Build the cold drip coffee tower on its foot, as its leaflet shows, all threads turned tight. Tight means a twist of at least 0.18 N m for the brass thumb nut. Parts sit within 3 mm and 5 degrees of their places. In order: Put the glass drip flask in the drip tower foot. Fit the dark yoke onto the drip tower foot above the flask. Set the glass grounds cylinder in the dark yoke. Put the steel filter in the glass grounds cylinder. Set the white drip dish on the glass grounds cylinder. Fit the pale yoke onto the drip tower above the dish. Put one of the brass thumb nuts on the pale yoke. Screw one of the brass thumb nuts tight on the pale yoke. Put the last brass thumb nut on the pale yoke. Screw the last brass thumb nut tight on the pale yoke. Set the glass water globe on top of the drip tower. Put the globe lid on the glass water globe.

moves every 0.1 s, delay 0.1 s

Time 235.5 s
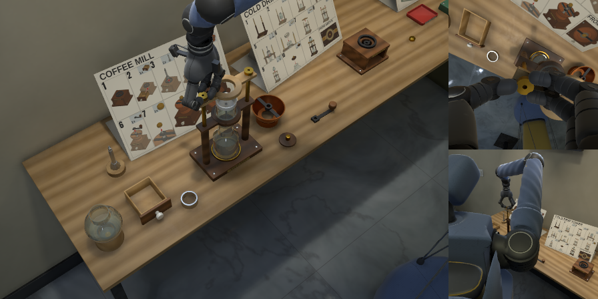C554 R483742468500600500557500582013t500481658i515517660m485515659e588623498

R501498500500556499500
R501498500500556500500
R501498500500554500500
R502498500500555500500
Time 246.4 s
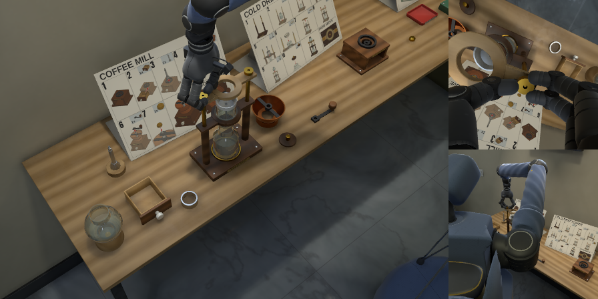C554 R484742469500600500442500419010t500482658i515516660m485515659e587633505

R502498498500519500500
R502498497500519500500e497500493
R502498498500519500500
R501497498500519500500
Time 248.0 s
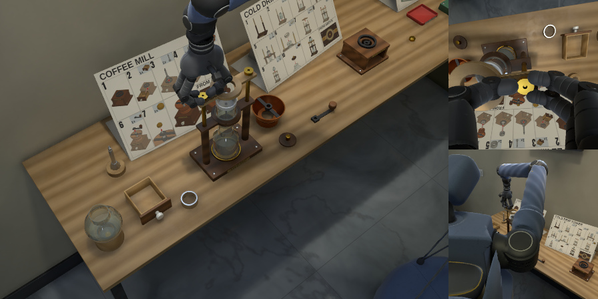C554 R484742469500600499410500456012t500481658i515516660m485516660e587634505

Rt500498500i500503500m500503500
R501494499t500497499i500503499m500503499
R501487498t500490499i500510499m500510499
R501478498t500492500i500511500m500509500e501487490
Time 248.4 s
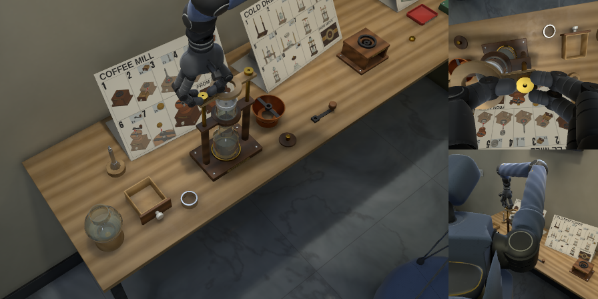C554 R484740469500600499410500456019t500478658i515519660m485519660e587633505

R501475497500498501500i500507501e503479488
R500474496501495502500e504480490
R497479491501489505500e505487497
R492483485501482509500e505494506
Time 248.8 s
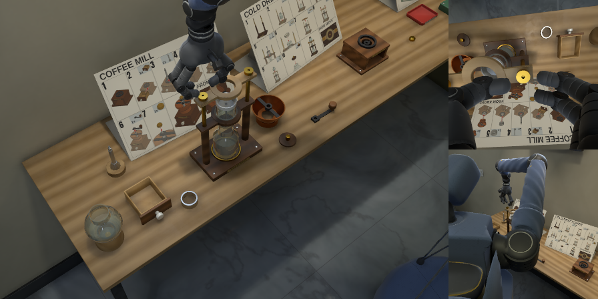C554 R484731468498600500412498452034t500471658i515528660m485527660e589625503

R489489481502476513500
R488490480503474515500
R490493481504475515500
R492495484504479514500
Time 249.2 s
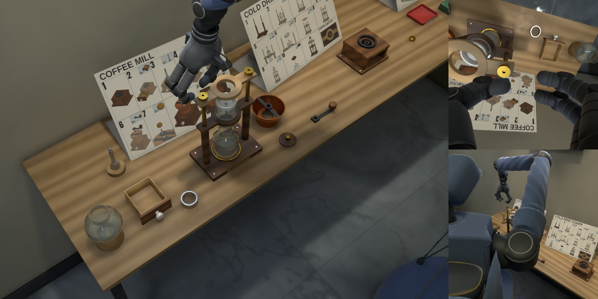C554 R478726460478598499439486422035t500471658i515528660m485528660e594619508

R494497488503485511500
R496498493502490507500
R499499496
R501499497501498501500
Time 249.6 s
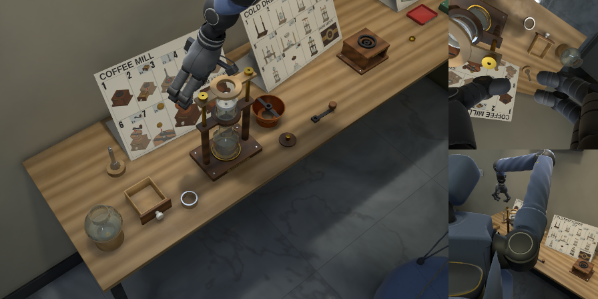C554 R475726457468595498453483413035t500471658i515528660m485528660e596618512

hold
R501498498500500501500
hold
hold
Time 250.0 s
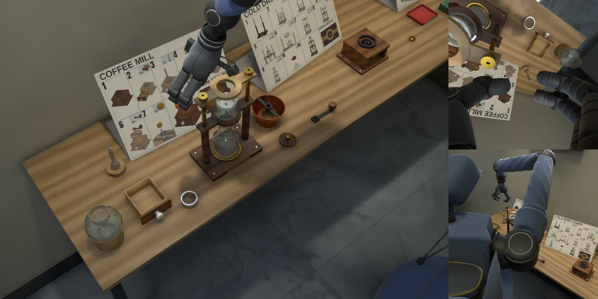C554 R475726457467595499454483413035t500471658i515528660m485528660e596618512

Rt500500501
Rt500493508i500507507m500507507
Rt500475518i500526517m500527517
Rt500458519i500548518m500548519
Rt500452511i500552510m500553510
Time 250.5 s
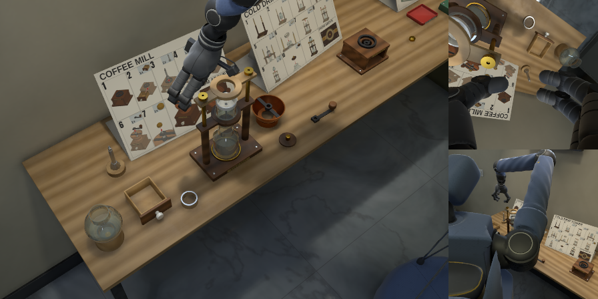C554 R475726457467595498454483413053t500462668i515537669m485537668e596618512

Rt500467502i500536501
Rt500478497i500517498
Rm500505499
Rt500495498
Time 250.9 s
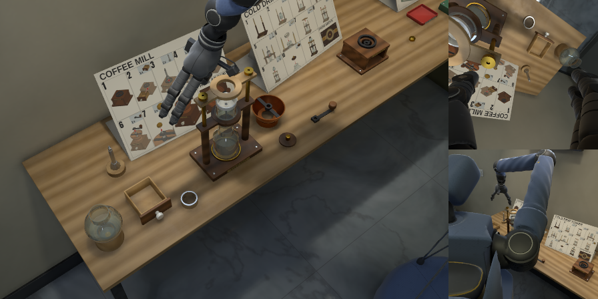C554 R475726457467595498454483413152t500411678i515590678m485590678e596618512

R500498499t500504500i500496500m500496500
R497497497501496501500t500512500i500488500m500488500e497500494
R492495495503492503500t500512500
R487494491506485506500t500510499i500490499m500490499
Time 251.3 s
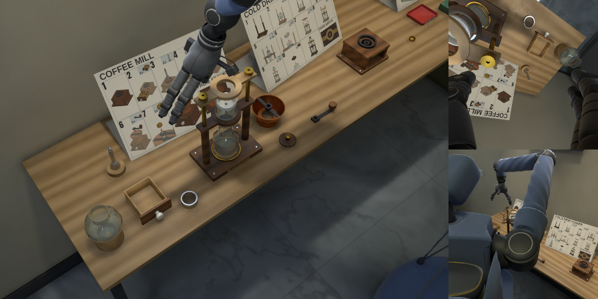C554 R475726457467594498456483412148t500414677i515585679m485585679e596618511

R483496487509479509500t500507499i500490499m500490499
R481500485512474512500t500506500i500489500m500489500
R481504483514470514500t500506500i500489500m500488500e498497492
R483507483516469515500t500506500i500488500m500488500e497504498
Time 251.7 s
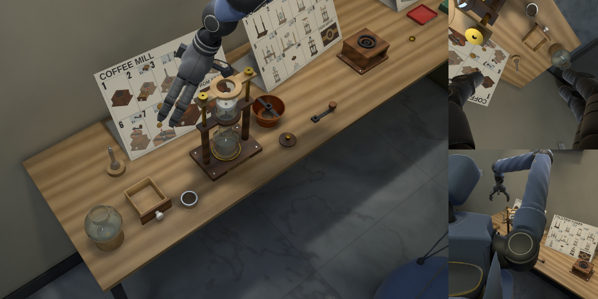C554 R466725452455589498489493401120t500426677i515569678m485569678e596615507

R485508482518469516500t500507500i500489500m500488500e494519509
R487510483519470516500t500507500i500488500m500488500e492533518
R488512485521471515500t500508500i500488500m500488500e492529512
R489512485522472513500t500509500i500488500m500489500e492525506
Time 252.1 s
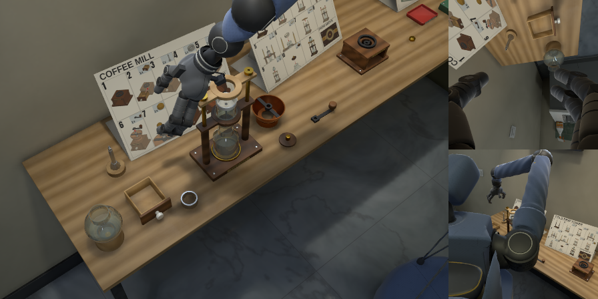C554 R460728446440580497527517405100t500434677i515557678m485556678e594620509

R490511484524472512500t500509500i500495500m500495500e492520501
R490511485525472511500t500509500i500495500m500496500e492518499
R490511485526473510500t500509500e492515495
R490512485526473509500t500509500i500498500e491516493
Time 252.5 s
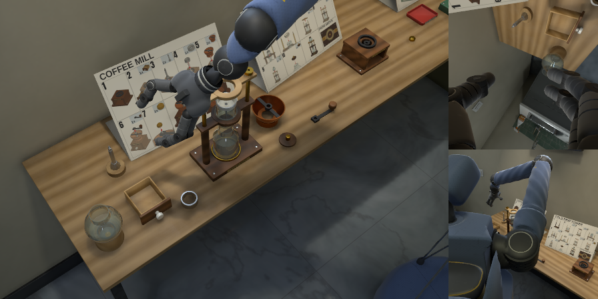C554 R455734440429571496555551434080t500444677i515547678m485547678e591627510

R490512485527474507500i500494499m500493499e490517491
R490512486528474506500t500502500i500499500m500499500e490520493
R490510486528475505500t500507499i500495500m500495500e490520493
R490511486528474504500t500501500i500502501m500502501e490518490
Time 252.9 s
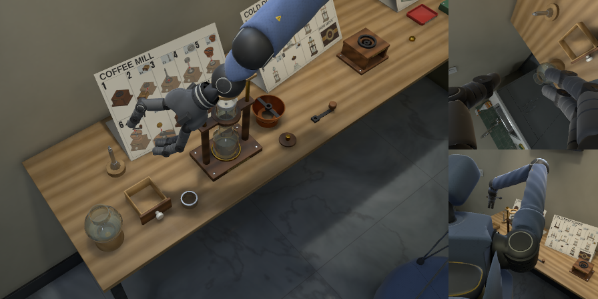C554 R449739434424565494565575490068t500452677i515543678m485543678e587634505

R490511485528474503500i500502500m500502500e490517488
R490511485528475503500e490518487
R490511485528475503500e489518485
R490513484528474503500e490518485
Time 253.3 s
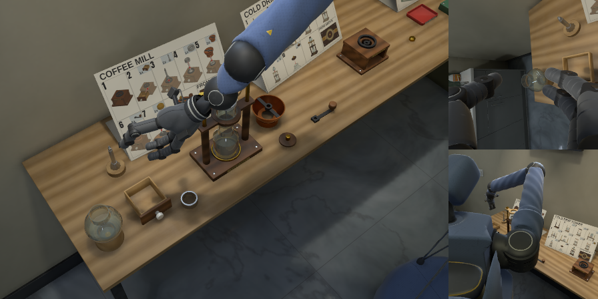C554 R445744429424565492558573537068t500454677i515544678m485544678e584638501

R489512485529474503500e490518484
R490513484529474503500e490518482
R490513483528475504500e489521482
R489514484528475505500e490525485
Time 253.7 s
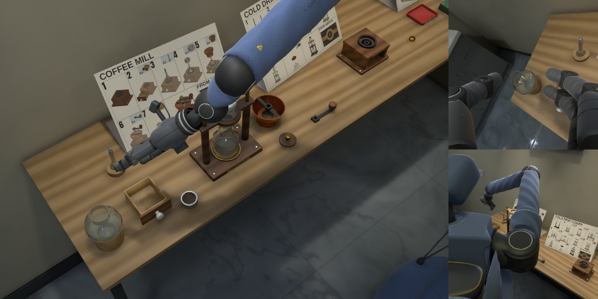C554 R441750423425565490533549580068t500454677i515545678m485545678e581643495

R488515483528476506500e489526482
R487517481529476507500e489530481
R486517479528477507500e490527477
R486519479525480507500e490522470
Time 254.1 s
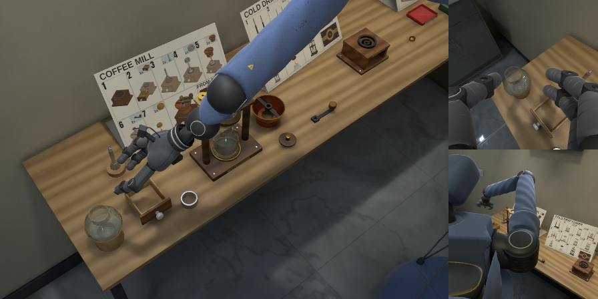C554 R434758415423563490493508599068t500454677i515545678m485545678e576654485

R486518479520483506500e492514465
R489515481512490504500e493516470
R492510484
R496505491
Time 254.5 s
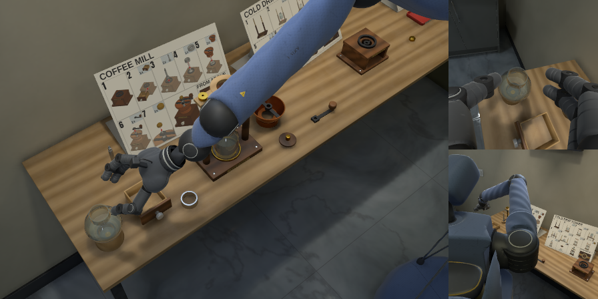C554 R429764408421561489474484595068t500454677i515545678m485545678e574657476

hold
hold
hold
R497505499
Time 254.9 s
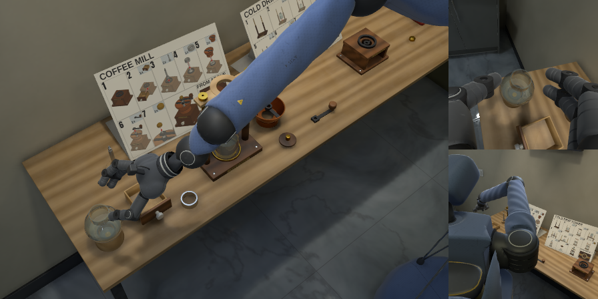C554 R428766406421560489474483595068t500454677i515545678m485545678e573659473

R492513499
R485524497
R480527497e495549483
R482527498
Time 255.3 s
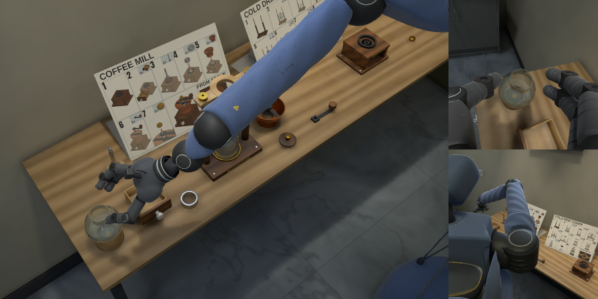C554 R424771406421560489474483595068t500454677i515545678m485545678e572665470

R485522499
R490513498
R494509498
R497504498
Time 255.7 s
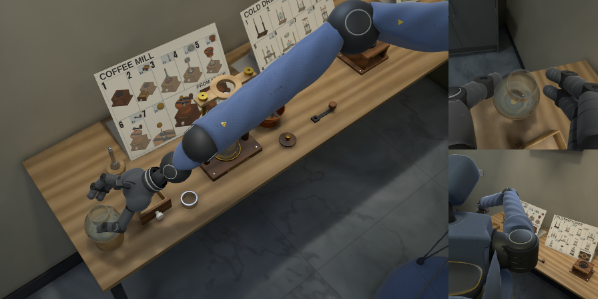C554 R417781405421561489474483595068t500454677i515545678m485545678e572679464

hold
R501499500
hold
hold
hold
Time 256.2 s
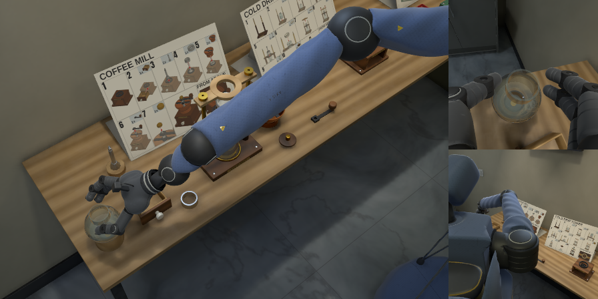C554 R416783405421560489474483595068t500454677i515545678m485545678e572682462

Rt500509500i500492500m500492500
Rt500512500i500488500m500488500
Rt500512500i500488500m500488500
Rt500512500i500488500m500488500
Rt500502499i500500499m500500499
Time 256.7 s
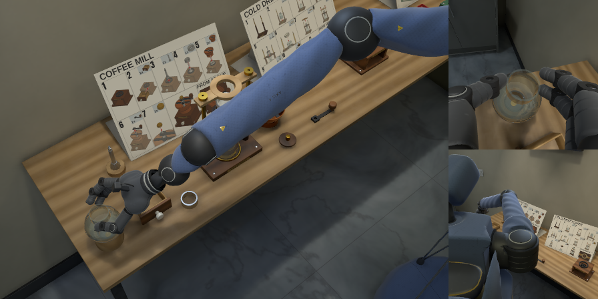C554 R416783405421560489474483595048t500464677i515533678m485535678e571682462

Rt500507498i500499499m500496499
Rt500511496i500496498m500491497
Rt500512496m500490497
Rt500514496i500492498m500486497
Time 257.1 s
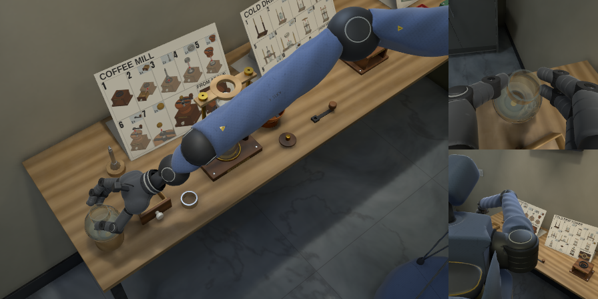C554 R416783405421560489474483595042t500467676i515528676m485537678e572682462

Rt500512497i500495499m500485497
Rm500484497
hold
hold
R501491499
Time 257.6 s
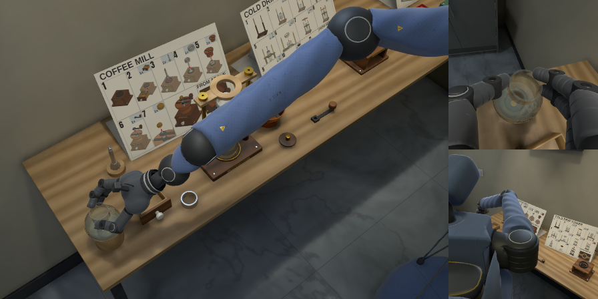C554 R416783405421560489474483595039t500468676i515523675m485537678e572682462

R501484499
R501474500
R502469499i500499500m500482496
R502467499
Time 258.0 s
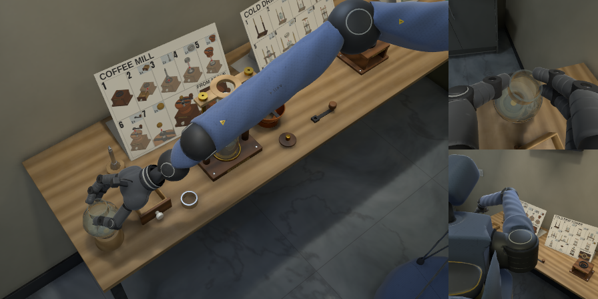C554 R416776405421560489475483595039t500469676i515523675m485537678e571678464

R503470499
R509474504
R519477508500501500500
R531473514500503500500
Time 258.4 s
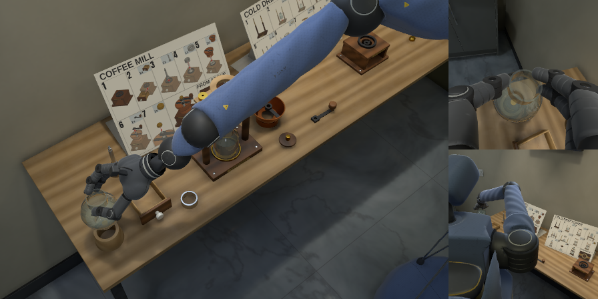C554 R420764407421560490475483595039t500468676i515523675m485537678e572665471

R541469517500504500500
R547465521500505500500
R550465523500506499500
R551465523500508499500
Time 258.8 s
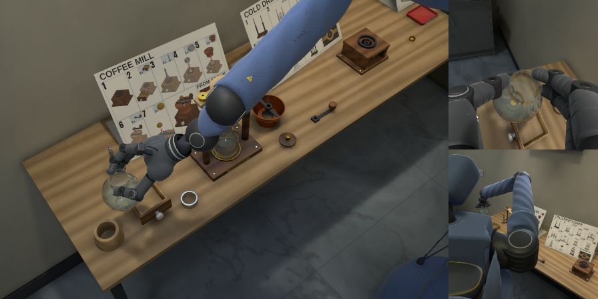C554 R435753415420559494481483597039t500468676i515522675m485537678e576652483

R551467523500509499500
R550468522501509499500
R550467523501509499500
R551467524500510499500
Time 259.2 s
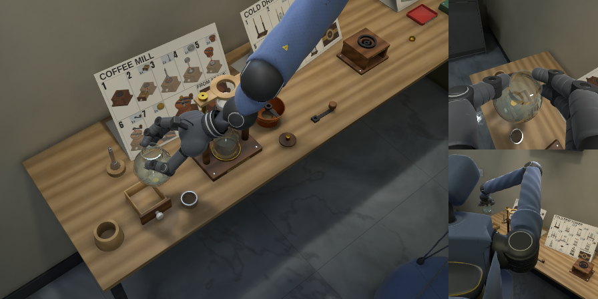C554 R456740425419559504492484598039t500468676i515522675m485537678e584636498

R551467526500510499500
R550467526501510499500
R550467526501510499500
R548469527501510499500
